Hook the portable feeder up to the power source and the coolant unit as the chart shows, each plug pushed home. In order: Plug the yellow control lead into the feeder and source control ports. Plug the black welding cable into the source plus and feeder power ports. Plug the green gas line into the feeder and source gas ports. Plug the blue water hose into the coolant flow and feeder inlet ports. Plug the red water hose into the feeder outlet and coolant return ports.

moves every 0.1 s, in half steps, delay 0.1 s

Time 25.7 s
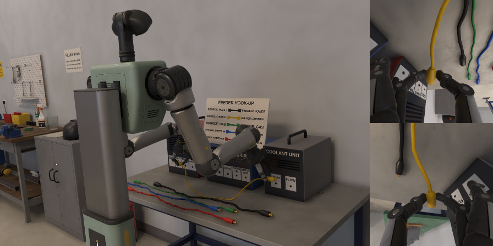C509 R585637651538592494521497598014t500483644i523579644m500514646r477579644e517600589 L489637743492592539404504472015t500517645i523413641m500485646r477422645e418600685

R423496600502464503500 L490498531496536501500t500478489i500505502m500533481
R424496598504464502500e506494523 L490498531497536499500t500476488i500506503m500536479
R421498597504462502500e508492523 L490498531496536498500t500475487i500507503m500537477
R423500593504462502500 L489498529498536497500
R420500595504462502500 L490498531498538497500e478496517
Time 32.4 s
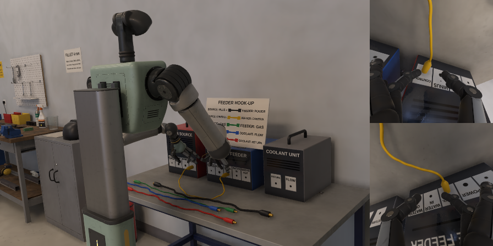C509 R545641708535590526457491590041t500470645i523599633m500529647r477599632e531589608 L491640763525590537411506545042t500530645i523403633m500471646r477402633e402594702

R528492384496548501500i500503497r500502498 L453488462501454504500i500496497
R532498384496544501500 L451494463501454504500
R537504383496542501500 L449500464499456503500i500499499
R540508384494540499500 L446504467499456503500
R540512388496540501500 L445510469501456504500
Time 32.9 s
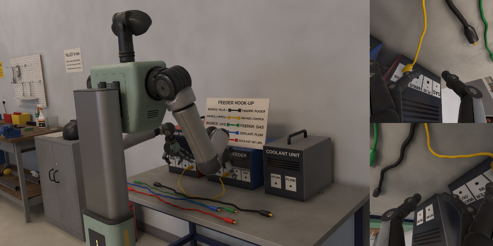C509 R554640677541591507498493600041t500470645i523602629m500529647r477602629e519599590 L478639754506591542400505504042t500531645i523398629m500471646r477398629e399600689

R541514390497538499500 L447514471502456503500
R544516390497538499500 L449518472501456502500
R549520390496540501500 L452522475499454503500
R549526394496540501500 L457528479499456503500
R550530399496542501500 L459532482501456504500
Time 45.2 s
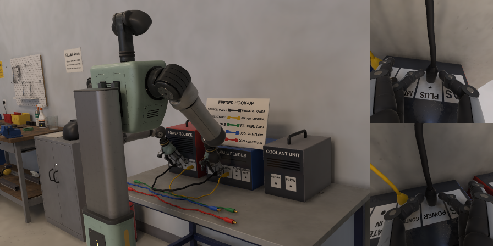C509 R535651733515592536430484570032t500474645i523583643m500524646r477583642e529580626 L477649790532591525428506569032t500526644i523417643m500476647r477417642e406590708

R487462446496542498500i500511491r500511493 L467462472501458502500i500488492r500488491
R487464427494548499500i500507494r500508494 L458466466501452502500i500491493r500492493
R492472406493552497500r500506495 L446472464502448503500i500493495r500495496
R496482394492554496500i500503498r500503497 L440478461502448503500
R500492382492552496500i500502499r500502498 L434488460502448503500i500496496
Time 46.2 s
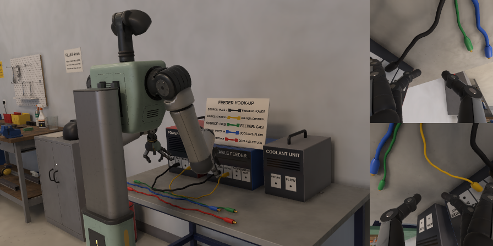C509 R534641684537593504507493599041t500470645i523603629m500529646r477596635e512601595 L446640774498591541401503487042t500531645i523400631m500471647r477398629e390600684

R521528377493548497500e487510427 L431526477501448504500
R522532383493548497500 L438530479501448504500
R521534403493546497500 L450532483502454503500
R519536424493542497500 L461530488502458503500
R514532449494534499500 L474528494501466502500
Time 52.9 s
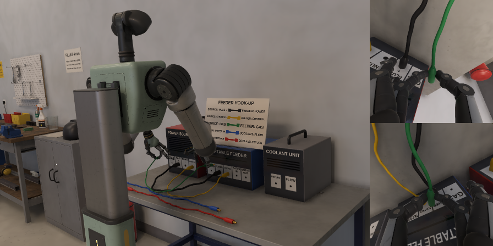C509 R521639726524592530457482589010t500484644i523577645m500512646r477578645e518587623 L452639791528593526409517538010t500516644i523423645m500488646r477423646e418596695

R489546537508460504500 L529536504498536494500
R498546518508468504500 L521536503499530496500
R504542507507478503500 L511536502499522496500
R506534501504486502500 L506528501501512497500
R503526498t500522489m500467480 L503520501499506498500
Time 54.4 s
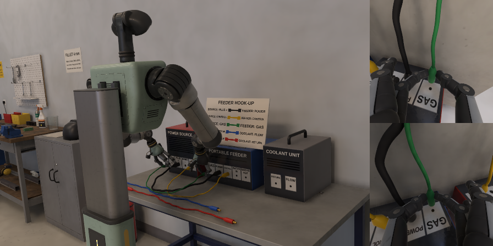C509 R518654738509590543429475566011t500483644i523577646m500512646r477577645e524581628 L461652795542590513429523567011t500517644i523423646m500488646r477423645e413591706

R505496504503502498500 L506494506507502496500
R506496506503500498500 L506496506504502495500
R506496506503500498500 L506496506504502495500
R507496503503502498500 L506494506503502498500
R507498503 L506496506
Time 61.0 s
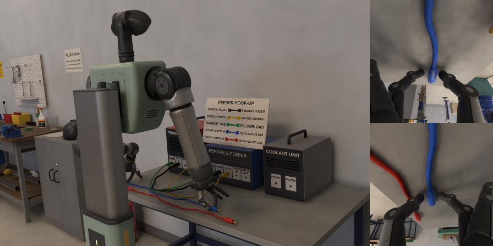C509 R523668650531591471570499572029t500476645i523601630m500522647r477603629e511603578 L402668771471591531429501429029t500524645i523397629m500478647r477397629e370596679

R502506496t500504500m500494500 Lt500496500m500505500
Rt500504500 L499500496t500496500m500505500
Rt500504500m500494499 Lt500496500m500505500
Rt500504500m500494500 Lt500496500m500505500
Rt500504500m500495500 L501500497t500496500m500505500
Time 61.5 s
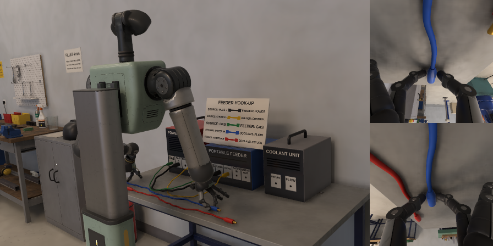C509 R523669650531591471570499572018t500480645i523601631m500516647r477603629e511603578 L402668770471591531429501429019t500520645i523397629m500483647r477397629e369595678

Rt500502500m500500499 Lt500496500m500505500
Rt500509497i500500499m500486494r500497502 Lt500496499i500501501m500507498
Rt500519492i500497502m500472485r500494505 Lt500486494i500505504m500522489r500505504
R502498499t500526487i500494505m500463477r500494505 L501498497t500477488i500506505m500534479r500506505
R502480499503498498500i500494504r500494505 L502480496t500475487i500506505m500537477r500506505
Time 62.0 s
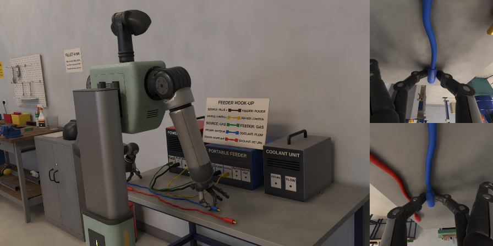C509 R523669650531591471570499572013t500482644i523597634m500512646r477599632e511603578 L402669770471591531429501429013t500517644i523400631m500487646r477400631e369596678

R502458496508496494500t500523489i500495503m500467481r500494505 L507458496t500477489i500506505m500534480r500506505
R507436493513494494500t500517493i500496503m500475487r500493505e509496470 L517434489t500483493i500506505m500526487r500506505
R521422488513492494500t500511496i500498501m500483493r500493504 L531420481500502500500t500490496i500507505m500518492r500507505
R547422487508492494500t500512495m500481491r500493504 L556422476500504500500t500488496i500507504m500520491r500507504
R571432488502490496500t500515494i500501499m500477489r500493504 L583434473500508500500t500485494i500506504m500524488r500506504
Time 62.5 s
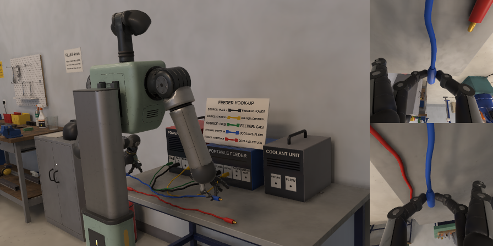C509 R527654649536591481566490575013t500482644i523587641m500513646r477589639e513602572 L407654768471591531428501430013t500517644i523409638m500487646r477409638e370596676

R587448489498482497500t500518492i500498501m500473485r500493504 L601450470497516499500t500482492i500506504m500527485r500507504
R594460492496476498500t500521491i500496502m500469483r500493504 L610462469498524497500t500483493i500507504m500526487r500507504
R589468495494474499500t500523489m500466480r500493503 L610470466498528497500t500482492i500503502m500527486r500504502
R583470497494472502500t500525488i500496502m500463477 L612472463498530497500t500488495i500502501m500519491r500504502
R574474503493472504500i500496502 L611476461497530495500t500489496i500501500m500518492r500503501
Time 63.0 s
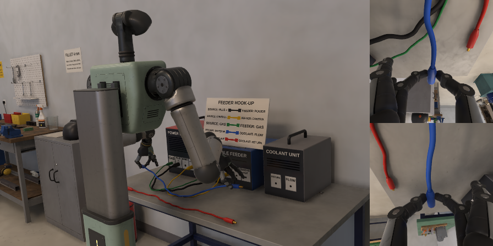C509 R550642648540590486550491586012t500483644i523584642m500512646r477579644e516600567 L436642759479591535416502446012t500517644i523417643m500487646r477418643e378598679

R569478506493474504500 L611480461497528495500t500487495i500500499m500520491
R569482509495474503500i500497501 L613484460497528495500t500488496i500501500m500518492r500503501
R566488508496474505500 L611488461498528494500i500503501
R563490508498472504500i500498501 L610492459498528494500i500505502
R565492507499472503500 L611496456497530495500
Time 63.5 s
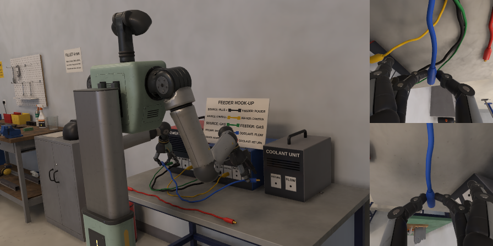C509 R569638650538592491527498596012t500483644i523579644m500512646r477577645e516601573 L466638749493592538405504470013t500517645i523419644m500487646r477422645e391601684

R565494507501470502500 L612498455497530495500
R562498506503470501500 L609498455498528494500
R559498501503470501500 L607498451498528494500t500486494m500522490
R555498496501470502500 L604500447497530495500t500483492m500526487
R549498491501468502500 L602500440497532495500t500480491m500529484
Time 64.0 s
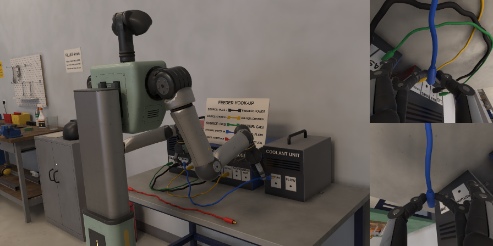C509 R587637652538593503499498600012t500483644i523579645m500512646r477577645e517601578 L497637737506593536400508497013t500517644i523422645m500487646r477422645e407600687

R546496486503468501500 L599500435497532495500t500478489m500532481
R544496482503468501500 L597500432498530494500t500481491m500529484
R541498479501468502500 L597500432498530494500t500479490m500532482
R540500480501468502500 L597502432497532495500t500477488m500536478
R538504481503468501500 L598506434497532495500t500475488m500537477
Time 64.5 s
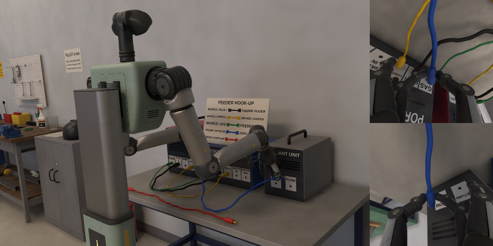C509 R599637649533593515469496595012t500483644i523579645m500512646r477577645e516601584 L525638719519593531404511526012t500516644i523422645m500487646r477422645e423598687

R534516489501464502500e533488509 L595516438496536493500
R528528495501462502500 L590528444496540493500t500476488
R518536505501462502500 L571538462497538492500
R507542514501464502500 L547542480497536492500
R502544513501470502500 L522542497497528495500
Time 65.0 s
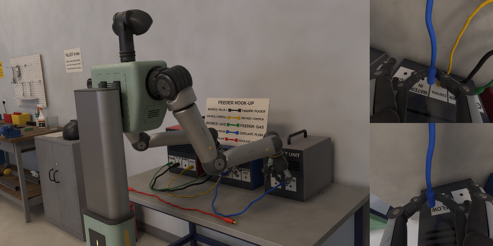C509 R607645648525593527438494579012t500483644i523579645m500512646r477577645e524598586 L549645705532592521419515556012t500516644i523422645m500487646r477422645e439593686

R500540510503476501500 L511540505497522495500
R499532506502486499500 L503534505498514497500
R498522501 L499524503
R497512499500498500500 L497510502t500478489m500534479r500501500
Lt500484493i500502501m500527486r500503501
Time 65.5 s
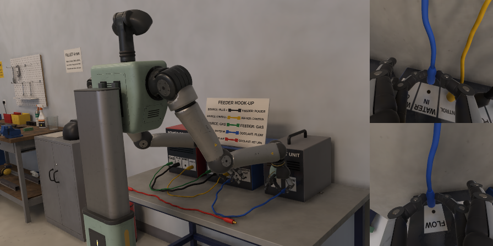C509 R608655650520593530427493568012t500483644i523579645m500512646r477577645e529596581 L552654705536592515428518567012t500516644i523422645m500487646r477422645e442591689

R497496499 L496498501t500490496i500503501m500518492
Li500501501r500501501
Lr500499500
Li500499500
R496496501 L496498501
hold
R496496501 L496498501
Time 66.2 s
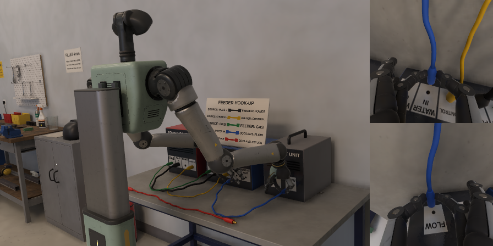C509 R608655650520593531427493568012t500483644i523579645m500512646r477577645e529596581 L552654706537592515428518567013t500517644i523423646m500487646r477423646e441591689

hold
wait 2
R499496503 L499494503500502500500
R502496506502500499500 L502490503
R503494508 L503490505501504497500
R502494506502500499500 L503490505
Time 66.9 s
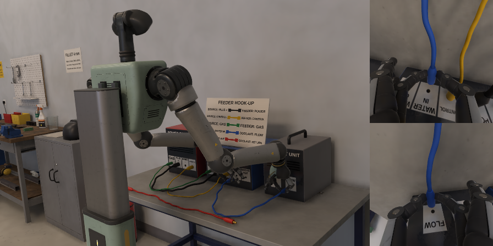C509 R608655651520593531427493568012t500483644i523579645m500512646r477577645e530595581 L553654706537592514429518568013t500517644i523423646m500487646r477423646e442591689

R502494506502500496500 L504490507500502500500
R502496506 L504492507500502500500
R504496507 L504492507
R506496508502500499500 L504492507502502499500
R503496508 L506492506
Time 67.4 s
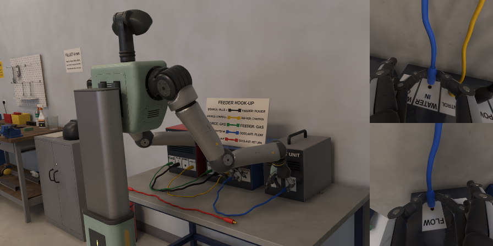C509 R610654653521592532427493568012t500483644i523579645m500512646r477577645e531595582 L554652708538591514430518569013t500517644i523423646m500487646r477423646e443590690

R503496508 L504494507500502500500
R506496508 L504496507
R506496508 L504498507
R506496508 L506498508
R504498507 L506496508
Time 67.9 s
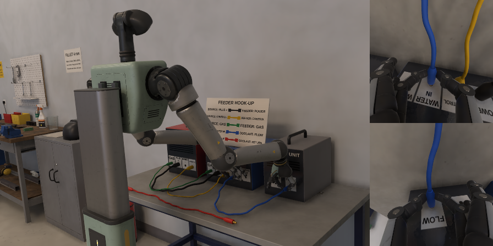C509 R612654656522592533427493568012t500483644i523579645m500512646r477577645e532594583 L556651710538591514431518570013t500517644i523423646m500487646r477423646e445588691

R506496508 L506496508
R507496510 L507498510t500486495i500499499m500522490r500499499
R509496513 L508498512t500483493m500526487
R509498513 L509498513t500481491m500529484
R508496512 L510496510t500478490m500532482
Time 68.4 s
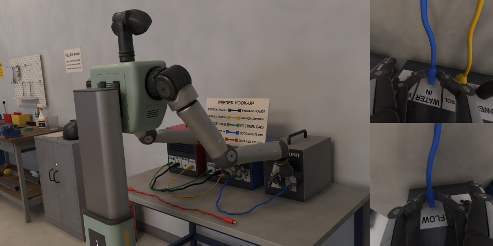C509 R613654657521592532427493568012t500483644i523579645m500512646r477577645e535593585 L558651712538592514431518570012t500517644i523423645m500487646r477423645e448586691

R510494515 L511496512t500476488m500535478
R513496515 L513496515t500475488m500537477
R515496519 L516496516
R515496519 L517496518
L513496515
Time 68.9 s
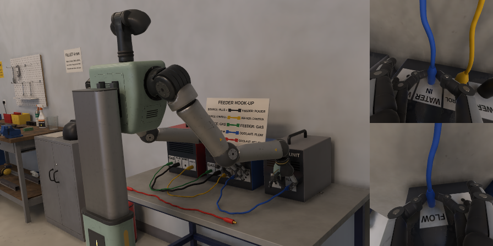C509 R614654658521592532427493568012t500483644i523579645m500512646r477577645e536591586 L559651713537592514431518570012t500516644i523422645m500487646r477422645e450584692

hold
hold
R504496507t500514494m500478489 L504496507t500486494m500522489
R500496500500500500500t500501500m500497500 L497496499500500500500t500499500m500502500
R497498499t500499500m500500501 L497496499500502500500t500501500m500499500
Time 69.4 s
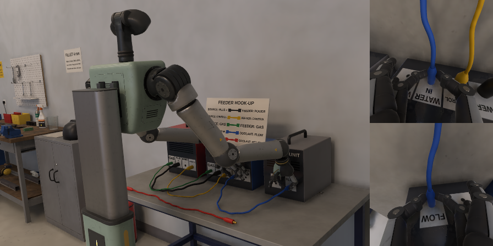C509 R614654658521592532427493568012t500483644i523579645m500513646r477577645e536591586 L559651713537592514431518570012t500517644i523422645m500487646r477422645e450584692

Rm500499500
Rt500499500m500499499 Lt500500499
R494492499t500499500m500500499 L493494497t500501500m500500499
R492480496500502500500t500495500i500502499m500504499r500502499e493504507 L488478493500496500500t500504500i500498499m500496500r500498499
R487468492500506500500t500490500i500512493m500511499r500513493 L480462492500490500500t500510500i500488494m500489500r500488494
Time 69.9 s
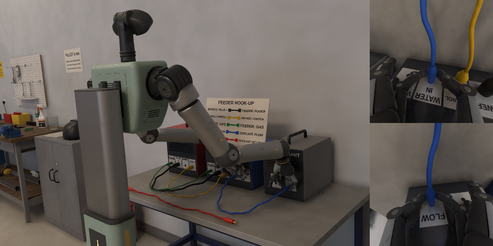C509 R615653658521592532427493568017t500480644i523579645m500515647r477577645e536592586 L559651713537592513431518571017t500519644i523422645m500484646r477422645e449585692

R479462487499514498500t500487500i500514492m500514499r500517491 L463456491501478502500t500513500i500483491m500487500r500486492
R474462484499524498500t500491500i500515491m500511500r500514492 L447458493503466505500t500509500i500486492m500490500r500483490
R464464479499532498500i500513491r500513491 L420462496503456508500i500487491
R455468473497536499500t500499501i500510492m500502501r500509493 L398468499503452508500i500491492r500491494
R447472468497538499500r500507494 L381478503503454505500i500493494r500494495
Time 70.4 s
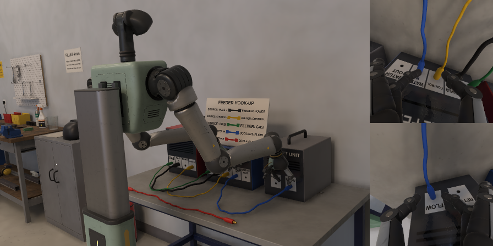C509 R608644653528592526442494581042t500469644i523598634m500529646r477597634e527597585 L544640711529593524414515548041t500531644i523403634m500472646r477403634e440592688

R440476465499538498500t500501500r500504497 L373484509503456505500r500496496
R432484464499538498500i500504496 L371492513503460508500i500496496r500498498
R428488462497538499500 L373498516503464508500i500496496
R424494460497538499500 L374502518502466506500r500498498
R420498457497538499500i500503498 L374504520503468505500r500496496
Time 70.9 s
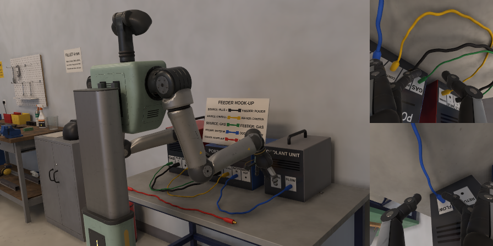C509 R591639643536592514475496597042t500470645i523600632m500529647r477603629e510603577 L511637714514593534401510513042t500531644i523401632m500471646r477401632e416600685

R419500456496536498500 L373506523503470505500
R418502457499534498500 L374506525502472506500r500496496
R418508457499534498500 L374510525502472506500
R417512460497536499500 L377510525503470505500
R419514458497536499500 L378512527502470503500
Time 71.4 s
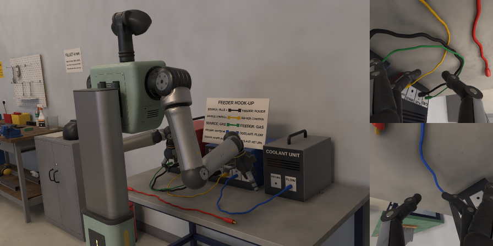C509 R569641631540592499509497600042t500470645i523602629m500529647r477602629e504601556 L476640721501593537401507486042t500531644i523401633m500471646r477402633e390601682

R420516460498536501500 L379514529501472504500
R421520462498536501500 L378518530502472506500r500496496
R423524465499536498500 L380518530503470505500
R430528468499538498500 L380522530503468505500
R437530471497538499500 L383524531503468505500
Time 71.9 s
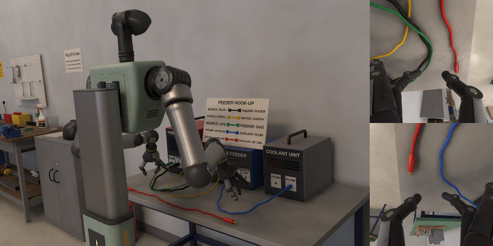C509 R548646620538591484542498591042t500470645i523602629m500529647r477602629e508595542 L443645729488592536409504459042t500531644i523401633m500471646r477402633e368595676

R451530478497534499500 L395526527503466505500r500496496
R463528484500530500500 L412528523503466505500r500494494
R476526490500524500500 L435528518503472505500
R484522494498518501500 L456526513502476503500
R491520497498512501500 L471522507502482503500r500496496
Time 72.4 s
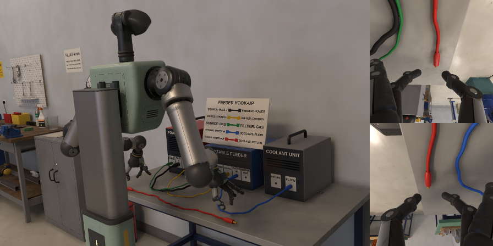C509 R537654615533591473565499576042t500470645i523602629m500529647r477602629e509595542 L419653736474591532425502434042t500531644i523401633m500471646r477401632e357591670

R495516496500508500500 L485518503501490502500i500496496
R498510497 L493510500
hold
hold
Li500496496r500496496
hold
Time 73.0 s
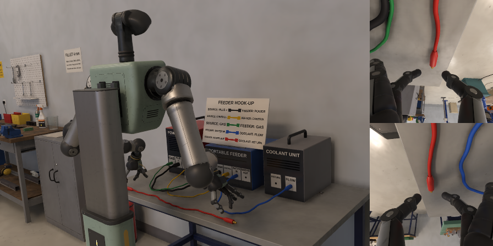C509 R536657615531591471569499572042t500470645i523602629m500529647r477602629e508596543 L416657737471591531429501429042t500531644i523402633m500471646r477402633e357590670

hold
R501500497 L502500499
Li500496496r500496496
R501500497 L501500497
hold
Li500494494
Lr500496496
R499504498t500503500m500496500 L499502498t500498500i500495496m500503500r500495496
R499514498500502500500t500504500m500495500 L498512494t500496500m500504500
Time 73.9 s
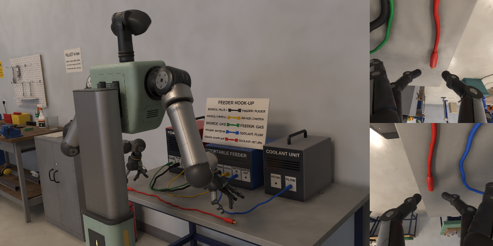C509 R537657615531591471569499572042t500470645i523602629m500529647r477602629e508595543 L417657737471591531429501429042t500531644i523401632m500471646r477402633e357590670

R500524500t500504500m500495500 L498524494m500504500
R500534500502502499500t500504500m500496500 L497536495501502502500t500496500m500504500
R499536498m500494499 L498538497t500496500m500503500
R499530498t500510498i500495504m500484495r500497502 L499532498t500501500m500501500
R499524498t500502500i500501500m500499500r500500499 L499522498t500494499i500501501m500510497r500501500
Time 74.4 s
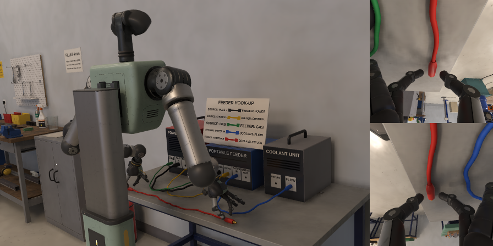C509 R537665615531591471570499571029t500475645i523602629m500521646r477602630e511595544 L417665736470590531429501430032t500526644i523397629m500477646r477398630e357590673

R499516498i500501499m500504501r500501499 L499516498t500500501i500500499m500501500r500499499
R499508498 L499510496t500499500m500502500
Rt500498501 Lt500492498i500502502m500510497r500499499
Lt500499500i500498498m500498501r500496497
Lt500500501
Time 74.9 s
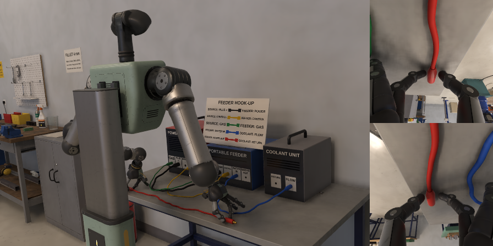C509 R537669615531591471570499571028t500477645i523602629m500522646r477603629e512595545 L416669736471590531429501430020t500522644i523401632m500485644r477401632e357590674

Lr500497497
R499502498t500504500m500497500 Lt500499501m500502501
R499504498t500505500m500496500 L500502500t500496500
R499504498t500505500m500495500 L500504500t500495500m500505500
Rt500505500m500495500 Lt500495500m500505500
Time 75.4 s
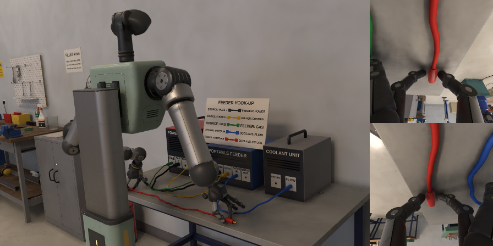C509 R537669615531591471570499571023t500479645i523602629m500519646r477603629e512595545 L417669736471590531429501430022t500522645i523401632m500482647r477397629e358590674

Rt500505500m500496500 Lt500495500m500505500
Rt500505500m500495500 Lt500495500m500505500
Rt500506500m500495500 Lt500495500m500501500
Rt500505498m500493497 Lt500494498m500509497r500501501
Rt500515493i500496504m500478489r500496504 Lt500484493i500500499m500523488r500505504
Rt500524487i500494505m500466479r500494505 Lt500475487i500503502m500536478r500506505
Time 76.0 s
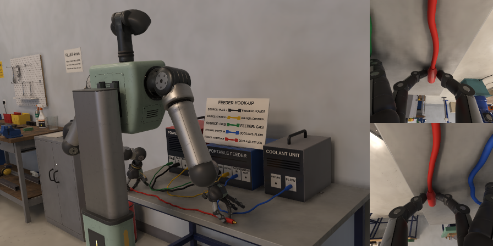C509 R536669615531591471570499571015t500482646i523602629m500515647r477603629e512595545 L416668736470590531429500430016t500519646i523401632m500486647r477397629e358590674

R501490502t500526486i500494505m500464477r500494505 L503492501t500474486i500505504m500537476r500506505
R501470502i500494505m500464478r500494505 L504472499t500474487i500505504r500506505
R504446499t500520491i500494505m500470484r500494505 L509446496t500477489i500503502m500534479r500506505
R512426499t500514495i500493505m500478490r500493505 L519426489t500483493i500503502m500527486r500507505
R531418503500498500500t500511496i500493505m500482492r500493505 L543420488499502498500t500489496i500503502m500518492r500507504
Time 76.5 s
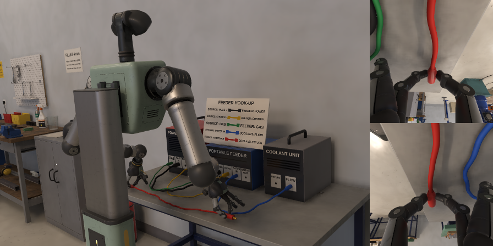C509 R537663615531591471570499571012t500484644i523595636m500514646r477595636e510595544 L418663736471590531429501430012t500517644i523409639m500487646r477406636e357590673

R560422510500492500500t500512495m500480491 L575424490499506498500t500488496i500504502m500520491r500507504
R582438517500484500500t500512495i500496502m500482492r500496502 L599438493499514498500t500485494i500503502m500524488r500507504
R593454524500476500500i500499501r500499500e500514536 L613454496498524497500t500482492m500528485r500507504
R591466528500470500500i500499500r500499500 L616468494497528495500t500483493i500503502m500526487r500507503
R585468532501468502500t500514494i500498501m500478490r500496502 L619472490497530495500t500488496i500501501m500518492r500505502
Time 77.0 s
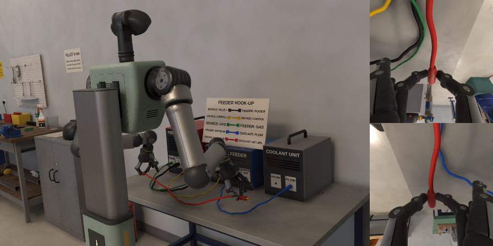C509 R554645619533591475562499579013t500484644i523587641m500514646r477586641e507598548 L439645734476591533421502438012t500518644i523413641m500487646r477416643e368595678

R574470534501468502500t500517493i500498501m500475488r500494503 L617474484498530494500r500504502
R566476537503468501500t500520491i500497502m500471485 L617478481498532494500t500486494i500498499m500522489
R564482541502468499500t500522490i500497502m500468482r500496502 L619484480498532494500t500483493i500497498m500526487
R562486542502468499500t500521490m500469483r500496502 L621488479497530492500t500485494m500522489
R560490542503468501500t500521490i500499500m500468482 L618492478497528492500t500483493m500526487
